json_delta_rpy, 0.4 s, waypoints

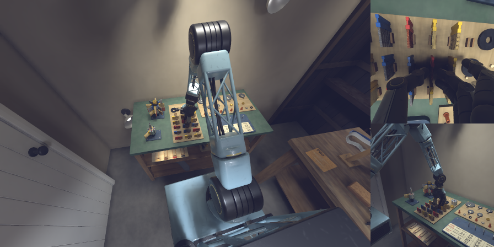R 698 -13 51, 10 12 -99, 99 -10 9, 16, tips 0 -19 176, 30 79 178, 0 20 178, -30 19 178. Camera 13 184 904, 60 -16 -79, -26 -96 0

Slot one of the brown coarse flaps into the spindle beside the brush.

{"arm": {"position": {"x": 0.1, "y": -0.1, "z": 0.1}, "rotation": {"roll": 0.0, "pitch": 0.0, "yaw": -0.1}, "grip": 0.00, "thumb": {"thumb_x": 0.0, "thumb_y": 6.0, "thumb_z": 0.0}, "index": {"index_x": 0.0, "index_y": 0.7, "index_z": 0.2}, "middle": {"middle_x": 0.0, "middle_y": -9.0, "middle_z": -1.0}, "ring": {"ring_x": 0.0, "ring_y": 0.4, "ring_z": 0.2}}}
